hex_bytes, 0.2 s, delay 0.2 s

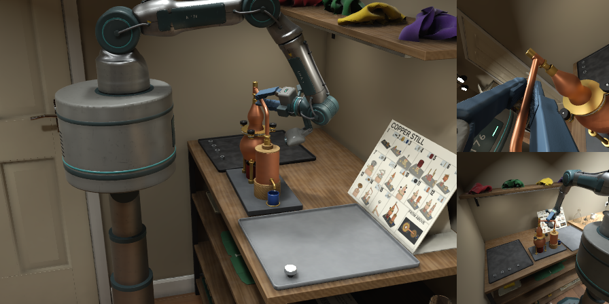R 100 488 1753, -76 4 65, 29 91 28, 13. Base. Camera 825, -1 36 93, 100 2 0

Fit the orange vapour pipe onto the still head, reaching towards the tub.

7E982F8037F47FC81AEC4800800800
